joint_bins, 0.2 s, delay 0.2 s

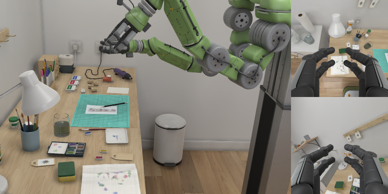R joints -4 -15 67 61 65 -34 75, 709 -56 447, 88 46 10, 45 -77 -45, 25, tips 18 -22 146, 18 19 146, -18 19 146, -18 -20 146. L joints 19 31 73 43 142 135 -151, 665 338 544, 66 0 -75, 0 -100 0, 24, tips 18 21 146, 18 -19 145, -18 -19 145, -18 19 145. Torso joints 735. Camera 630 1473 811, -7 -93 -37, -100 5 5

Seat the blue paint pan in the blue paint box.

123 184 124 83 104 81 143 61 128 128 128 128 128 128 128 128 128 128 128 128 128 128 128 128 128 128 128 61 128 128 128 128 128 128 128 128 128 128 128 128 128
